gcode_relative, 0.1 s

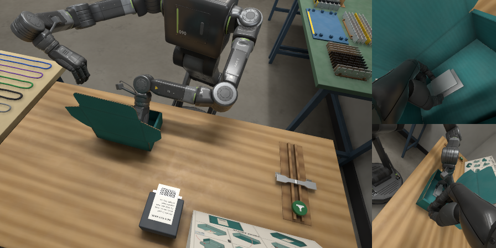R 467 -290 197, 0 0 -100, -20 98 0, 0, tips 13 41 124, 22 49 125, 4 50 125, -12 51 122, -28 53 109. L 506 -40 22, 0 0 -100, -98 -19 0, 21, tips 16 -21 124, 16 -70 125, 6 -45 63, -10 -43 56, -22 -42 51. Base. Camera 853 316 762, -54 -21 -82, -43 90 5

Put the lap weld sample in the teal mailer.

T2 G91 G1 X0.0 Y0.0 Z0.0 A0.0 B0.0 C0.0 S5.8
T2 M100 (thumb) 0.2 5.0 1.5
T2 M100 (index) -0.2 -4.6 1.2
